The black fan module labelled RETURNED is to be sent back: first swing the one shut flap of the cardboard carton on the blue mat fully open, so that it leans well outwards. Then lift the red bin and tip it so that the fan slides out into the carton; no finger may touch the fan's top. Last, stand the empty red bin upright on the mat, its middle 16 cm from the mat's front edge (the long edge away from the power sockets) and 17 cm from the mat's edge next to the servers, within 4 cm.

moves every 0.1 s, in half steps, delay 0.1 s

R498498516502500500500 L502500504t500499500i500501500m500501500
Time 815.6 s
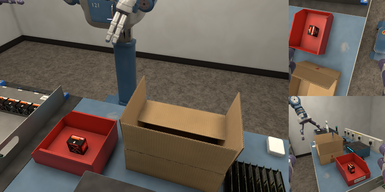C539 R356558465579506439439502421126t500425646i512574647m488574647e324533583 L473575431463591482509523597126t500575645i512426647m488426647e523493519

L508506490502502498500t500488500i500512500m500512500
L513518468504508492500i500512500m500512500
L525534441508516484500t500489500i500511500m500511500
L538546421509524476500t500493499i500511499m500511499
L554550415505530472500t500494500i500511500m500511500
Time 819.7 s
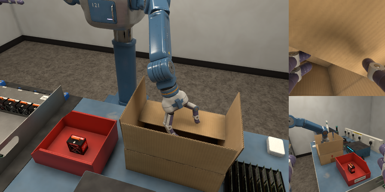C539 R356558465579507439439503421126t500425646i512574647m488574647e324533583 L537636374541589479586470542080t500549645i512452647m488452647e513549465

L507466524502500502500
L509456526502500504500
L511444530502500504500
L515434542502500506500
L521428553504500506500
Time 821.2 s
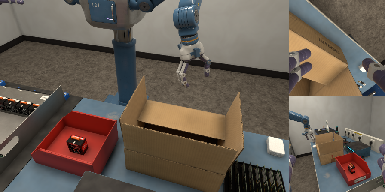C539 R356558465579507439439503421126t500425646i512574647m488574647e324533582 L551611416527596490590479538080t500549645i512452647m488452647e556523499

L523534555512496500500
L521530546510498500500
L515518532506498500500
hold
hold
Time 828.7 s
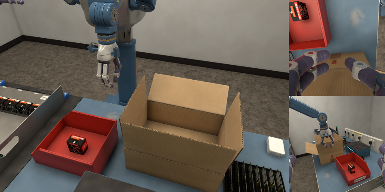C539 R356558465579507439439503421126t500425646i512574647m488574647e324533583 L467609403502599488545510589024t500521645i512481646m488480646e488514485

L422578486492484510500
L424580488492484510500
L436574492494486510500
L448564495496490510500
L474536501496494506500
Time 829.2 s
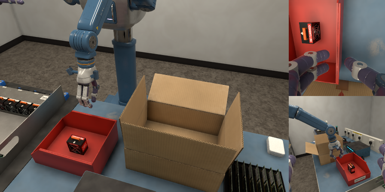C539 R355558465579507439439503421126t500425646i512574647m488574647e324533583 L446630398497598483531517594024t500521646i512480646m488480646e474530479

L494510504
L502498506
hold
L502502506
L502524504
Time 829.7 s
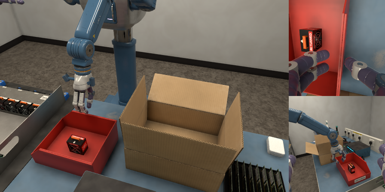C539 R356558465579507439439503421126t500425646i512574647m488574647e324533583 L442635397495598481528520594024t500521646i512480646m488480646e472534478

L502550504
L502570504
L500580502
L500586502
L502582506500500500500t500495500i500504500m500505500
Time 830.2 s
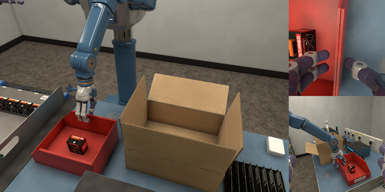C539 R356558465579507439439503421126t500425646i512574647m488574647e324533583 L442649397495598481528519594024t500521646i512480646m488480646e471543474

L504562510
L504544510t500495500i500504500
L502530510t500495500i500504500m500505500
L502528512502500500500t500495500i500504500m500505500
L502518512t500495500i500504500m500505500
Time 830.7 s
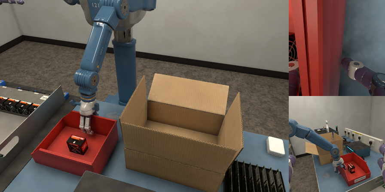C539 R356558465579507439439503421126t500425646i512574647m488574647e324533583 L442666397495598482528519594013t500515646i512485646m488485646e471556470

Lt500499500i500504500m500505500
Li500504500m500505500
L506508516i500505500m500505500
Li500505500m500505500
Li500505500
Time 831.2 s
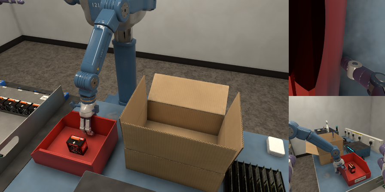C539 R356558465579507439439503421126t500425646i512574647m488574647e324533583 L442667396495598481528519594005t500514646i512491646m488493647e471558470

L506504518t500493498i500503499m500503499
L506484516502502500500t500483492i500509495m500510495
L506458514502504500500t500473485i500516490m500517490
L508424514504506498500t500470482i500519489m500521487
L512402518506510498500t500472482i500519489m500521487
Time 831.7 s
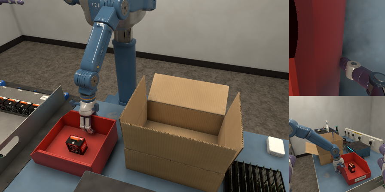C539 R355559464579507439439503421126t500425646i512574647m488574647e324533583 L442663396494598482529519594000t500511645i512496645m488496646e471554471

L516382514506516498500t500471482i500519489m500521487
L522378519510520498500t500472483
L524392519510520496500
L522412515508518496500
L514448512504512498500
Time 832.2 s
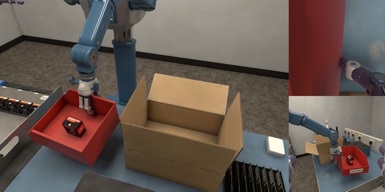C539 R356558465579507439439503421126t500425646i512574647m488574647e324533583 L447637400496600493542508590000t500510645i512496645m488497646e475537475

L506474508
hold
L500492506
L502490508
L510470512500506500500
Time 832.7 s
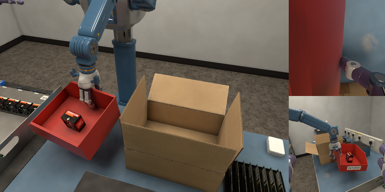C539 R355558464579507439439503421126t500425646i512574647m488574647e324533583 L449631400498600496547504588000t500510645i512496645m488497646e476534475

L520444516502514498500
L532418519506520496500
L543398523510526492500
L553390523512530490500
L559390525512532490500
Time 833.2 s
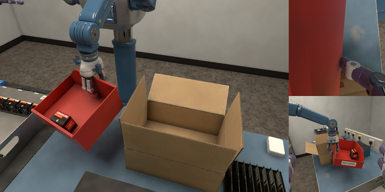C539 R355558465579507439439503421126t500425646i512574647m488574647e324533583 L455616403502600504559496581000t500510645i512496645m488497646e480527478

L565396526514532488500
L569400524514532486500
L575402524514534482500
L581406522514532482500
L584412518514530480500
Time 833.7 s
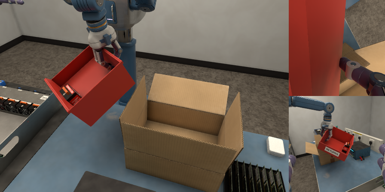C539 R356558464579507439439503421126t500425646i512574647m488574647e324533583 L473589408519597515578475557000t500510645i512496645m488497646e486519481

L588418516513530478500
L594428514513530476500
L598436512515528472500
L602446508515526468500
L606456503515526464500m500522486
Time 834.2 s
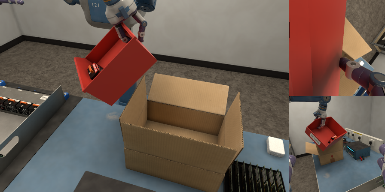C539 R356558465579507439439503421126t500425646i512574647m488574647e324533583 L496567408545588518582452531000t500510645i512496645m488496646e491518481

L606470497515524460500
L606480489515522454500
L596496486513520452500
L586508482511518450500
L568516482509516452500
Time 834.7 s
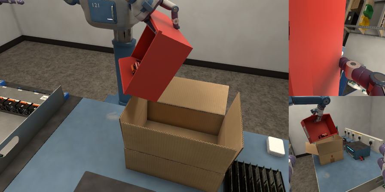C539 R356558465579507439439503421126t500425646i512574647m488574647e324533583 L524556400577563513562422509000t500510645i512496645m488496646e495522478

L550522487509512460500
L528520501507508476500
L510514514504504490500
L502510520
hold
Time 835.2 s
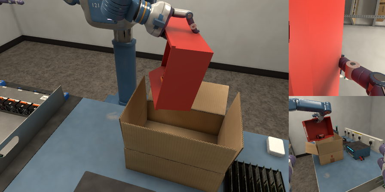C539 R356558464579507439439503421126t500425646i512574647m488574647e324533583 L535557394592538508538408503000t500510644i512496645m488496646e497526474

L502514520
L510522512508502490500
L520530502509506476500
L524540493509510464500t500474484i500521488m500524485
L520548488507512454500
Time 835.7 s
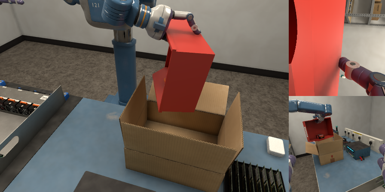C539 R356558465579507439439503421126t500425646i512574647m488574647e324533583 L537558392595531506530405502000t500509644i512496645m488496646e496529473

L508552486507512452500
L496554488505512452500
L484554496505514456500
L472556503505514460500
L460554507503514462500
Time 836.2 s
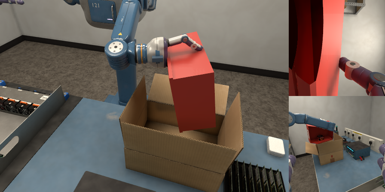C539 R356558464579507439439503421126t500425646i512574647m488574647e324533583 L537568383599489496489401500000t500509644i512496645m488496645e494545466

L452554511503514464500
L442556517503516468500
L444550521503514474500
L465534523506508482500
hold
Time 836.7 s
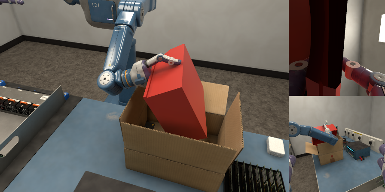C539 R356558464579507439439503421126t500425646i512574647m488574647e324533583 L523578381590460485460408507000t500510644i512496645m488496645e487562464

L506514520508502498500
hold
hold
hold
L505516522508500496500
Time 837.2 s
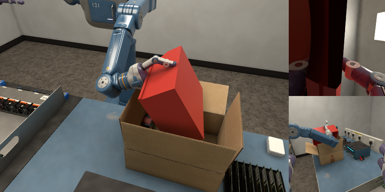C539 R356558465579507439439503421126t500425646i512574647m488574647e324533583 L521579381589457484458409508000t500510644i512496645m488496645e486563464

L509506524510498502500
L515486526512494512500
L521464530513488522500
L525448537511484532500
L523440545511482542500
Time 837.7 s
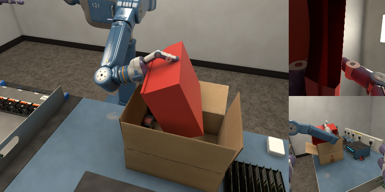C539 R356558464579507439439503421126t500425646i512574647m488574647e324533583 L523574382593466487467406505000t500510644i512496645m488496645e487556465

L519444552511482544500
L513450556509482546500
L507460558509484546500
L497470560507486546500
L488478562505484546500
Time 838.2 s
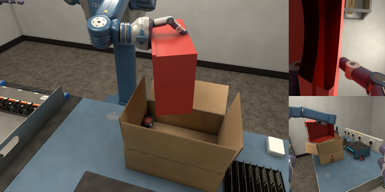C539 R356558465579507439439503421126t500425646i512574647m488574647e324533583 L526556392600509503509400501000t500510644i512496645m488496645e489532472

L478490565503484546500
L470500567501484546500
L460512567501484544500
L452524565499484546500
L442536565495482546500
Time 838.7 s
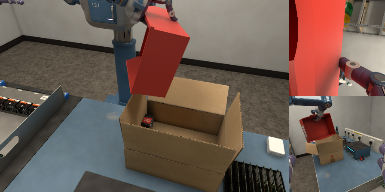C539 R356558465579507439439503421126t500425646i512574647m488574647e324533583 L518552404584552514551414510000t500509644i512496645m488496645e490520480

L434546564493480544500
L425554560491476544500t500474485
L423564554489474542500
L423574548487474538500
L423580544485472534500
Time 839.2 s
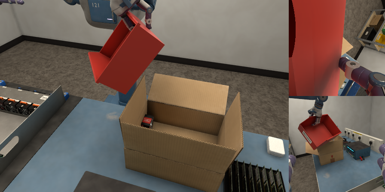C539 R356558465579507439439503421126t500425646i512574647m488574647e324533582 L498563417554582520577443529000t500510644i512496645m488496645e491510489

L427580536485472532500
L429588532483470530500
L435592528483468528500
L439596525483468526500
L445598523481468524500
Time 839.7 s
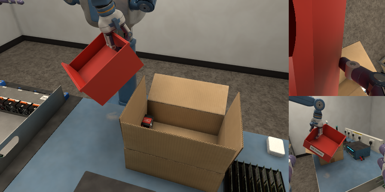C539 R355558465579507439439503421126t500425646i512574647m488574647e324533582 L478587425524595517577470556000t500510644i512496645m488496645e488506495

L449604523481466522500
L454604521480466518500
L458606519478466517500
L464614517476464517500
L470614515478466517500
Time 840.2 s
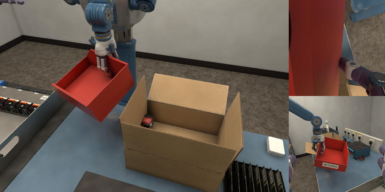C539 R356558465579507439439503421126t500425646i512574647m488574647e324533583 L463615429504600504559494580000t500510644i512496645m488496645e481508495

L476614515478468515500
L482618514478470511500
L486616514482476508500
L490616516486482506500
L494598516490488504500
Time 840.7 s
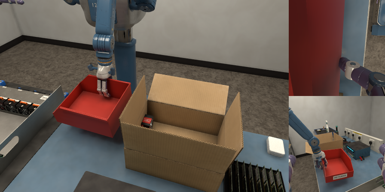C539 R356558465579507439439503421126t500425646i512574647m488574647e324533583 L457646430496599486534514593000t500510645i512496645m488496645e472520487

L498574514494494502500
L500552512496498502500
L500538512
L500522512
L500508512
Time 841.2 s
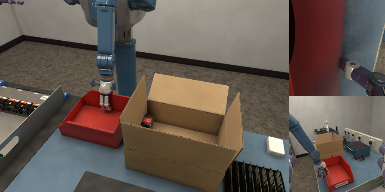C539 R356558465579507439439503421126t500425646i512574647m488574647e324533583 L456665431496598482528518594000t500510644i512496645m488496645e469533480

L498500512
hold
hold
L498498510t500486494i500511495m500513494
Lt500499500i500501500m500501500
Lt500502500i500498500m500498500
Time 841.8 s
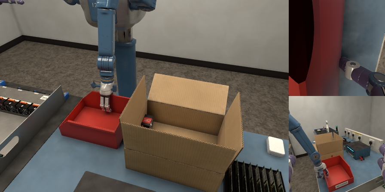C539 R356558465579507439439503421126t500425646i512574647m488574647e324533583 L456667431495598481528519594000t500510645i512495645m488496646e469535479

Lt500504500i500496500m500496500
Lt500505500i500493500m500492500
Lt500506500i500492500m500491500
Lt500502500i500494501m500494500
hold
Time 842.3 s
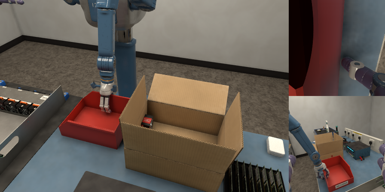C539 R356558465579507439439503421126t500425646i512574647m488574647e324533583 L456667431496598482528519594012t500517645i512487646m488487646e468535479

L498486510t500511501i500487501m500487501
L498470510t500515500i500484500m500484500
L496446510m500487500
L496420508t500506500i500493500
L498406510500500502500
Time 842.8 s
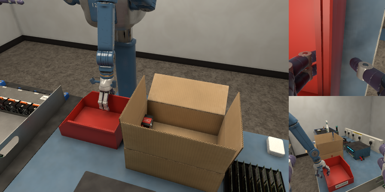C539 R356558465579507439439503421126t500425646i512574647m488574647e324533583 L456659431495598481528519594041t500530645i512472646m488472646e469530482

L498398510
L498396510
L500394512
L500396514
L500402516
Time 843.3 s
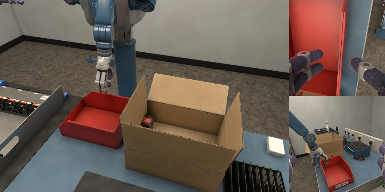C539 R356558465579507439439503421126t500425646i512574647m488574647e324533582 L457631432495598481528520594043t500531646i512471647m488470646e471511496

L500428514
L498466510
hold
hold
L498500504
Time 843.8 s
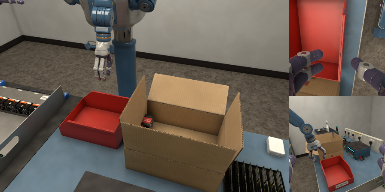C539 R356558465579507439439503421126t500425646i512574647m488574647e324533582 L457619433495598481528519594043t500531646i512471647m488470646e473504506

hold
hold
L498498508
hold
hold
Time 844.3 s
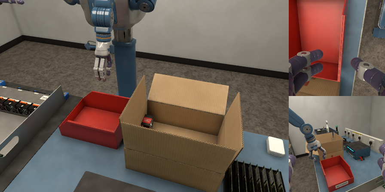C539 R356558465579507439439503421126t500425646i512574647m488574647e324533583 L457619433495598481528519594043t500531646i512471647m488470646e473504505

hold
hold
hold
hold
hold
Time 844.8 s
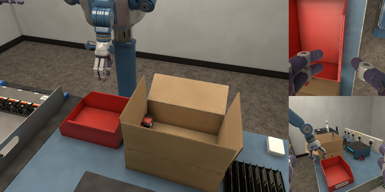C539 R356558465579507439439503421126t500425646i512574647m488574647e324533583 L457619433495598481528519594043t500531646i512471647m488470646e473504506

hold
hold
hold
hold
hold
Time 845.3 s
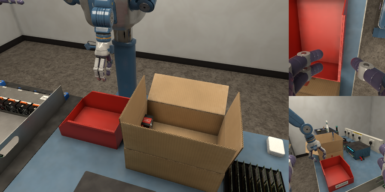C539 R355558465579507439439503421126t500425646i512574647m488574647e324533583 L457619433495598481528519594043t500531646i512471647m488470646e473504506

done
